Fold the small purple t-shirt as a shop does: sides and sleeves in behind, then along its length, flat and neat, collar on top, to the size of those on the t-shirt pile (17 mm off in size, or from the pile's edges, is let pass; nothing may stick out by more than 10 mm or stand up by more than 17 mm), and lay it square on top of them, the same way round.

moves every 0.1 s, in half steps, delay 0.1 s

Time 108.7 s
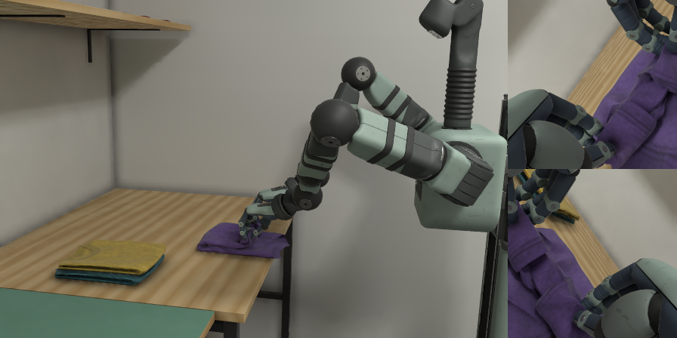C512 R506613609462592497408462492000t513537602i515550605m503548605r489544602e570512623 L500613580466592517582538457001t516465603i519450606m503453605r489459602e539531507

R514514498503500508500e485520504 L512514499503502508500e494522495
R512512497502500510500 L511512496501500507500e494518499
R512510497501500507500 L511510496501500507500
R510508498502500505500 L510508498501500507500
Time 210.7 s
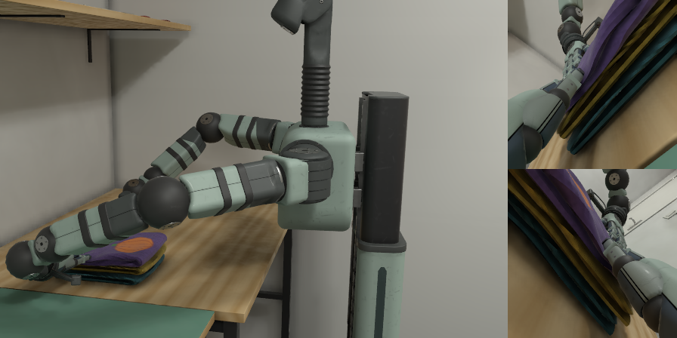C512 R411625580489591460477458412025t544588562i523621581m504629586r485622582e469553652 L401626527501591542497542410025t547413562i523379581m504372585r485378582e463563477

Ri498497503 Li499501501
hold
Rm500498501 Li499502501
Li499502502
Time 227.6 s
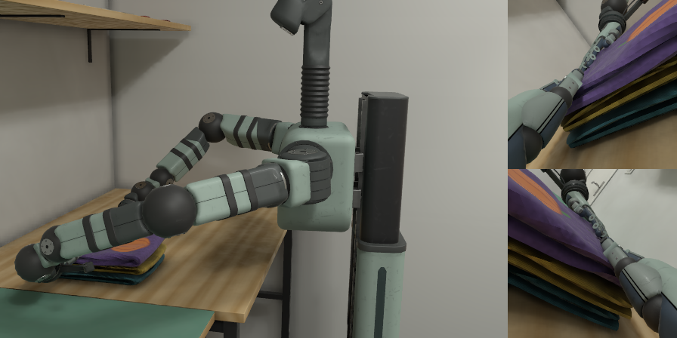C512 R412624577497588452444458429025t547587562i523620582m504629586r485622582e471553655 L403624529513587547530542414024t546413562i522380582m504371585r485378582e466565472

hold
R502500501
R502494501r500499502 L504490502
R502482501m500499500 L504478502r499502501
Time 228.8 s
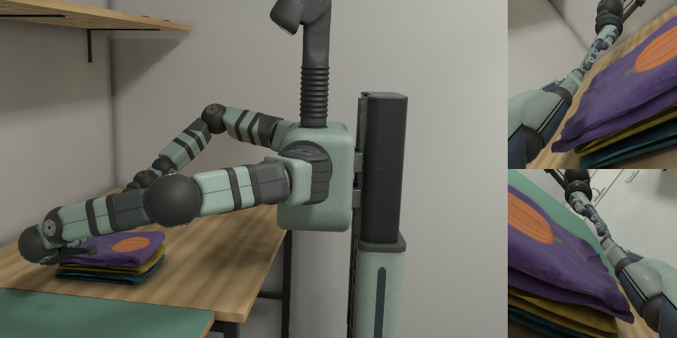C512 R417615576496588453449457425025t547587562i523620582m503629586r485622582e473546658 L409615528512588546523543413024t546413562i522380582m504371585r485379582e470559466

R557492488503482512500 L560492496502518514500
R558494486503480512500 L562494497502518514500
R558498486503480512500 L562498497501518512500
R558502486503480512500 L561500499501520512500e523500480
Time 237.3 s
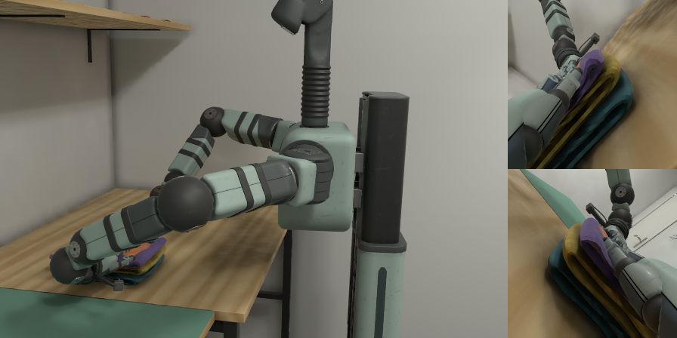C512 R433625571491589455481454413025t547587562i523621581m504629585r485622581e472549656 L426626528507589546489546412026t547412562i524376575m504370583r485377580e474560462

Li499503506m500502504r500504504
Rm500498502r500498503 Li499503504r500502503
Ri500498502 Li499503504m500503504r500502502
R501512503 Lt500501502i499503504r501504504
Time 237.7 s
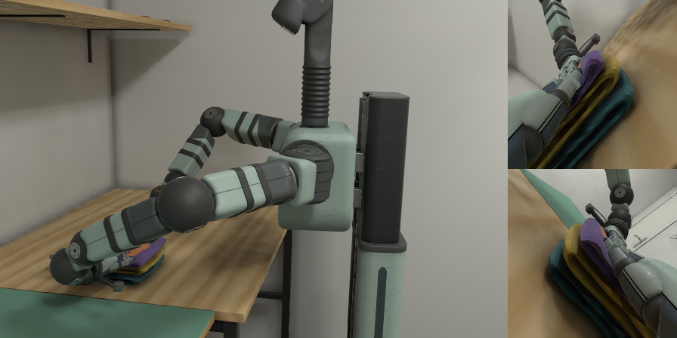C512 R433625571491589455481454413025t546587562i522621581m504629585r485622581e472549656 L426626528506588546489547412026t547412562i523378579m504370584r485377580e474560462

L502510501i499503504
R503510504 L502510501i499503504m500502502r501504504
Rr500498502 Li499503504m500502502
Ri500498502r500498501 Lt501502501m500503503
Rr500498501 Li499504504r501504504
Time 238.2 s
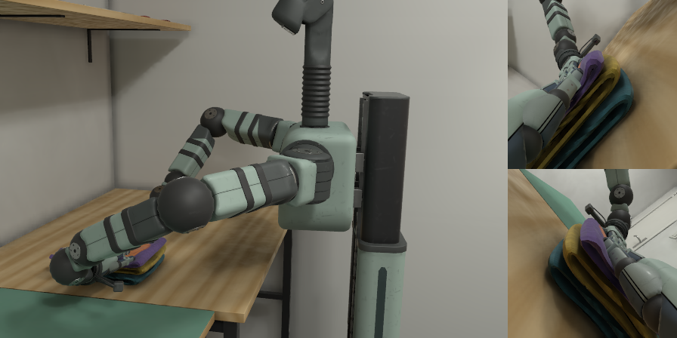C512 R433625571491589455481454413025t546587562i522621581m504629586r485622582e472549656 L426626529506588547489547413025t547413562i523378580m504371585r485378581e474560462

Rr500497501 Lt500501501
Li499504504
Rr500498499
hold
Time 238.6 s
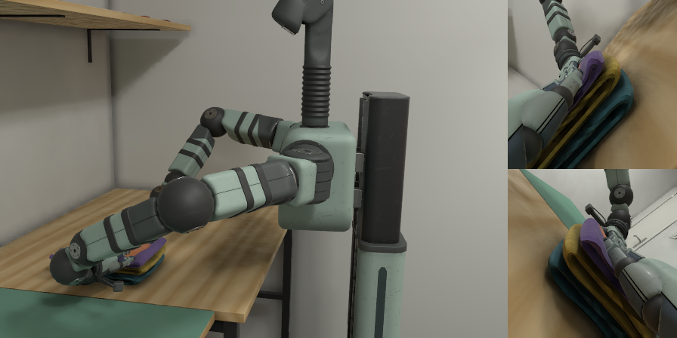C512 R433625571491589455481454413025t546587563i522620581m503629586r485621581e472549656 L426626529507588547488547413025t547413562i523379581m504371586r485378581e474560462

R503498504r500497502 L503496499
R503484504t501499501m501499502r500498502 L503480499
R503474504i500498502r500498503 L501470498i499503504r501503504
R503468504t501499500m500500501 L501466498m499500500
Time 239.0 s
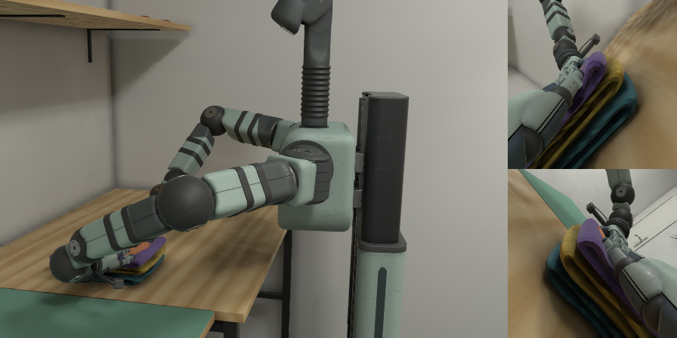C512 R433623571492589456481455413024t547587563i522619583m504628587r485619582e472546656 L425623528507589545489546412023t547414563i522382584m504373588r486381585e475558461

R502468505t500500499i500501499m500500499r500500501 L504466497t500499499i500499499m500498498r500499499
R503474508m500502497r500501501 L503472495i501498497r499497497
R505478522499502502500t500501499m500502498r500501500 L494476479498498499500
R508482542499504502500i500501499r500501500 L488480461498494499500
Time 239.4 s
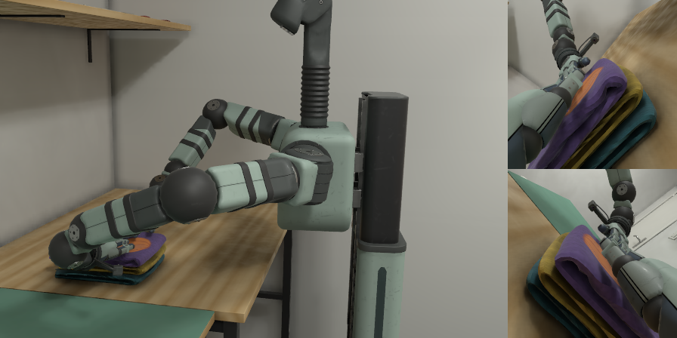C512 R433617573491589456481455413024t547587563i522620582m504628588r485620583e475542659 L425617526507589545490545411024t547413562i522381583m504371586r485379583e477554460

R510482563500506500500r500502499 L482482442500492500500i500499499
R511484577500506500500m500501498 L479484430500492500500
R511490577500506500500 L477488429499492502500
R510494571500506500500m500499500 L479492434499492502500
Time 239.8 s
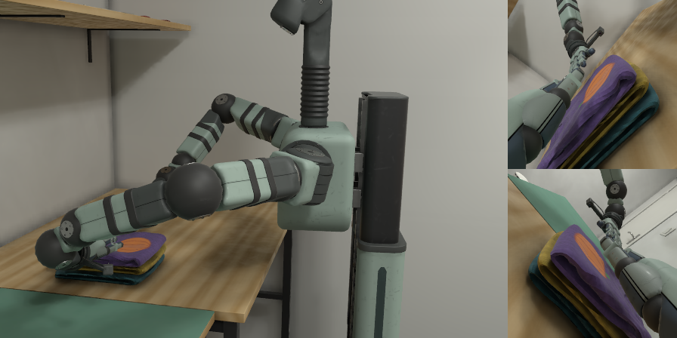C512 R435614586489589456477455414025t547587562i522620581m504629585r485622582e483539669 L421614514504589545494545411024t547413562i523380581m504371586r485378582e479553458

R509496564500506500500 L482496440500494500500
R509496558500506500500 L485496448500494500500
R509498554500504500500e535508533 L486498451500494500500
R508498548499504502500e532510529 L487498454500494500500
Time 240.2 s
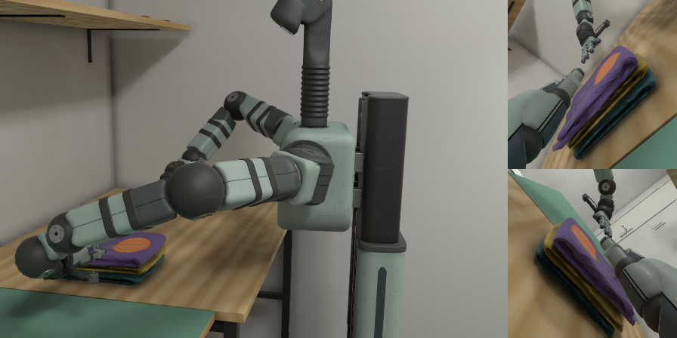C512 R436613599487589457473455415025t547587562i522620581m504628585r485622582e492539676 L417613501502589545499545411024t547413562i523380581m504371586r485378582e479553458

R506500534e517506515 L493498470
L498498490
hold
hold
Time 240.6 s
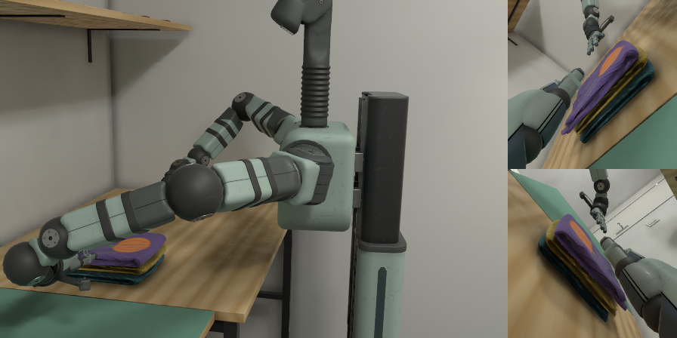C512 R437613605486589457473454415025t547587562i522620581m504628585r485622582e494539678 L415613496501589545501545411024t547413562i523380581m504371586r485378582e478554458

R509472500504504497500 L511472501496494500500
R515446501507508495500 L518446500492490498500
R521436502509510495500 L525436499490488497500
R520440501509512495500 L525438499490488497500
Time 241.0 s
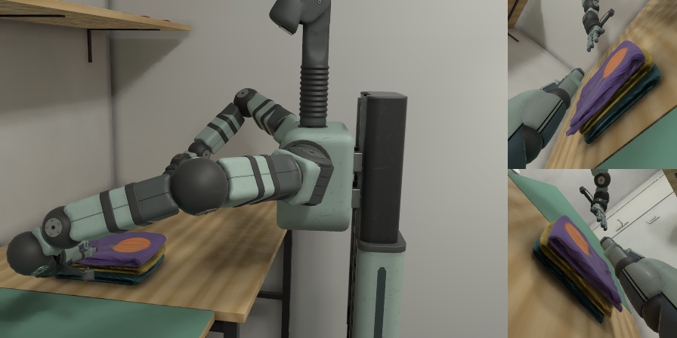C512 R439605605486591461467459415025t547587562i522620581m504628585r485622582e500532679 L417605496499591541506541409024t547413562i523380581m504371586r485378582e484547454

R518444500509512495500 L522442500490486497500e536474482
R518446500509510495500 L522444500490486497500
R520446501509512495500 L523446498490488497500
R521446502510512494500 L525446499488488497500
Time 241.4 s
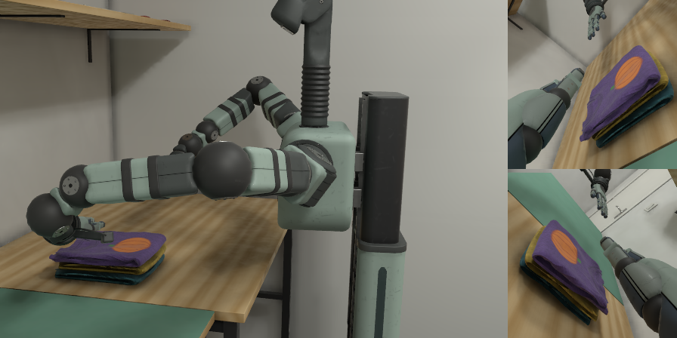C512 R443593605487594469459466416025t547587562i522620581m504628585r485622582e508524679 L422593495497594534516534407024t547413562i523380581m504371586r485378582e493542450

R521448502510512494500 L527448500488486497500
R521452502510512494500 L527452500489486499500
R522454500510512494500 L527454500490486497500
R522456500510512494500e533474492 L527454500488484497500
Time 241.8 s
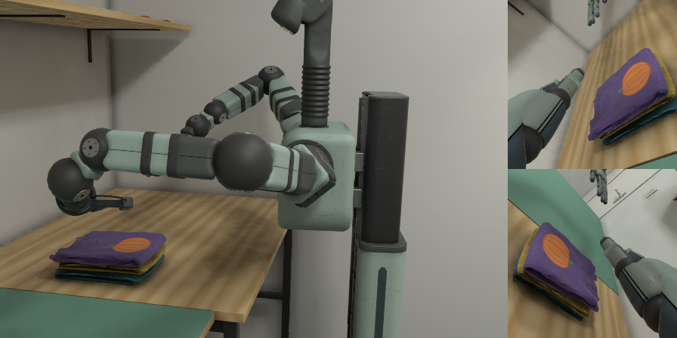C512 R447584606488596476450473417025t547587562i522620581m504628585r485622582e517516678 L426584495496596527525527407024t547413562i523380581m504371586r485378582e500539448

R522456500510512494500e531482495 L527456500488484497500
R524456501510512494500e528488498 L529456501488484497500
R524458501512514495500e523488498 L529458501488484497500
R526462502512514495500e520488496 L530460499486484497500e512496497
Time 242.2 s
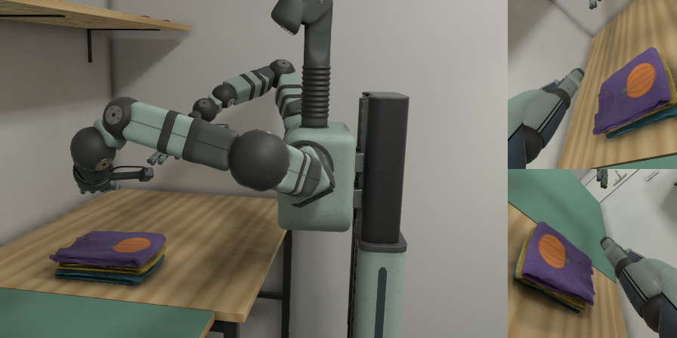C512 R451575606491598484442482421025t547587562i522620581m504628585r485622582e523513677 L432575494496598518537518409024t547413562i523380581m504371586r485378582e505538446

R527464500512514495500e517488493 L531462500486484497500e507498499
R524466501510514494500e513488491 L531466500488486497500
R515478501506508496500e507492495 L520478501493492496500
R506492501
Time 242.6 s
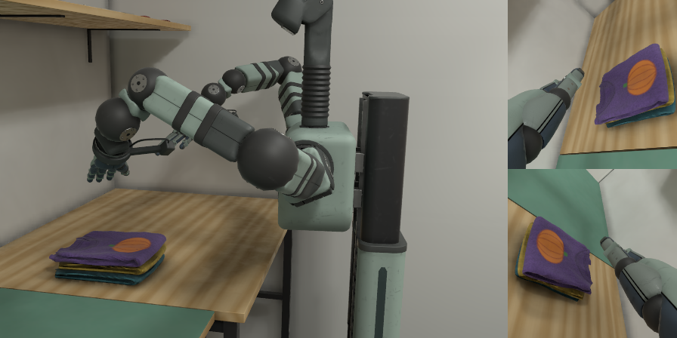C512 R457567606494600493433491426025t547587562i522620581m504628585r485622582e526511676 L438567493496600508547508412024t547413562i523380581m504371586r485378582e507537446

hold
L499500502500500500500
L502498501
R504498500500500500500 Lt509507504i499504505m500502502
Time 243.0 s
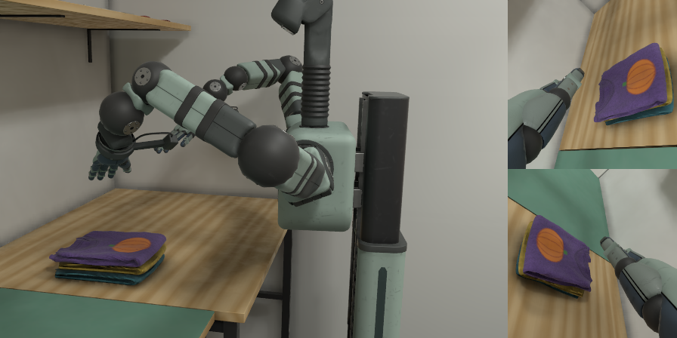C512 R456567606494600493433491426025t547587562i522620581m504628585r485622582e526511676 L438567493497600507547508412024t547413562i523380581m504371586r485378582e507536446

Lt519528517i498509510m500510509r501505504
Lt512553532i496522518m500523515r502512511
Lt484573538i496523517m500530515r503522516
Lt452574526m500526510r503525515
